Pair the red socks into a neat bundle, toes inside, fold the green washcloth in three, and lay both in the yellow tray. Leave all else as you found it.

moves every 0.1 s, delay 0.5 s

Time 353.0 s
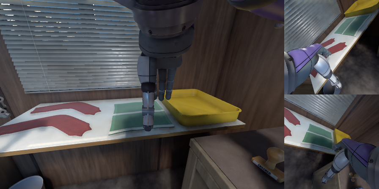C520 R503523301500600500524500597096t515488623i521606624m504606625r487607622e569493268 L400536302500600500476500403096t515512623i521394624m504394625r487393622e369540231 E514520

hold
Lm500502500
Li498500500m500519499r500511501
Li496500500m500544485r500542494
Li495500500m502555462r502563467
Lm502540457r503550448
Li498500500m502517470r502522456
Lr501502478
Lm500501494r500500492
Lm500500495
Rm500498500 Lr500500498
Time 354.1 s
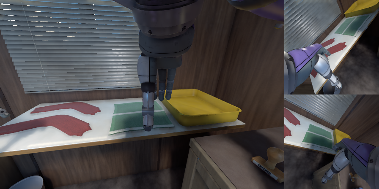C520 R503523301500600500524500597096t515488623i521606624m504606625r487607622e569493268 L400536302500600500476500403076t515512623i517395624m505448599r488450602e369540232 E514520

Ri498500500m500481499r500489501
Ri496500500m500456485r500458494
Ri495500500m502445462r502437467
Rm502460457r503450448
Ri498500500m502483470r502479458
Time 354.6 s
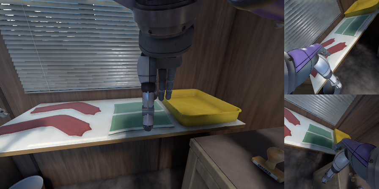C520 R503523301500600500524500597096t515488623i521606624m504606625r487607622e569493268 L400536302500600500476500403072t515512623i515394624m506457575r490460567e369540231 E514520

Rm501496487r501496480
Rm500499494r500499493
Rm500500495r500500495
R500497500r500501496 L500497500
R500491499e498497503 L500491499e500501509
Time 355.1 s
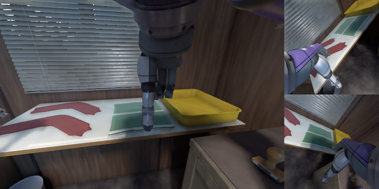C520 R503523301500600500524500597072t515488623i516604624m506545585r490540580e569493268 L400536302500600500476500403072t515512623i515394624m506456574r490460566e369540231 E514520

R500482498e497492504 L500483499e500496514
R499476499501500500500e497486502 L500476500501500500500e500490516
R499474500e496483500 L500473500e500485516
R500475500e497483499 L500474500e501483513
R500477500e498483499 L500477500e500482509
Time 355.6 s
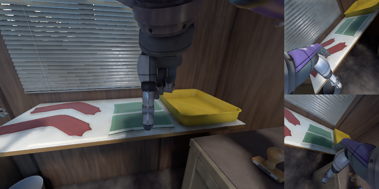C520 R503523301500600500524500597072t515488623i515605624m506544575r490540567e569493267 L400536302500600500476500403072t515512623i515394624m506456574r490460566e369540232 E514520

R500481500e499484499 L500481500e500484505
R500480501e499483499 L500481500e500483505
R501479501e499482498 L500479501e501482506
R501480501e499483499 L500479501e501482507
R500485501499500500500e500485500 L500484501499500500500e501486505
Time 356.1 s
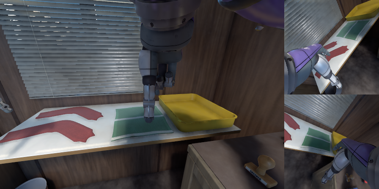C520 R503521303500600501524499597072t515488623i515606624m506544574r490540566e568497271 L401534305500600501476501403072t515512623i515394624m506456574r490460566e370546242 E514520

R500491501e500491501 L501491501e502492503
R500499501 Le501500503
hold
hold
hold
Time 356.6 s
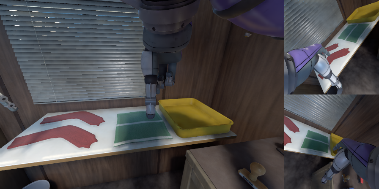C520 R504521306500600501524499597072t515488623i515606624m506544574r490540566e568500273 L401535307500600501476501403072t515512623i515394624m506456574r490460566e371548248 E514520

hold
E498510
E494527
E490542
E491540
hold
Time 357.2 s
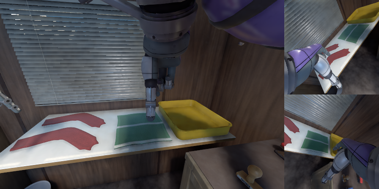C520 R504523307500600500524500597072t515488623i515606624m506544574r490540566e569500274 L402536308500600500476500403072t515512623i515394624m506456574r490460566e372549250 E514520

hold
hold
hold
hold
hold
